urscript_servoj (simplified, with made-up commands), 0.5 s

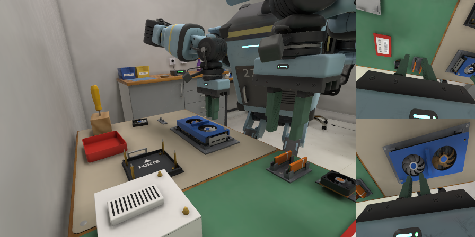R joints 133 24 -108 115 96 -74 108, 417 -71 87, 0 -1 -100, -35 -94 1, 19. L joints 119 32 -83 84 -91 97 -148, 579 176 146, 0 -1 -100, -35 -94 1, 33. Torso joints 384. Base. Camera 912 239 274, -69 -65 -32, -67 74 -6
right: servoj([2.3159, 0.4253, -1.8927, 2.0115, 1.6824, -1.2874, 1.8882])
right: rq_move(211)
left: servoj([2.0715, 0.5498, -1.4445, 1.4631, -1.5824, 1.6891, -2.5882])
left: rq_move(178)
set_torso([0.384])
set_base([0.000, 0.000, 0.0000])

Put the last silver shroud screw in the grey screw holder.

right: servoj([2.3090, 0.2674, -1.8832, 1.9003, 1.6983, -1.2688, 1.9328])
left: servoj([2.0924, 0.5523, -1.4351, 1.4688, -1.5742, 1.7047, -2.5839])
set_torso([0.375])
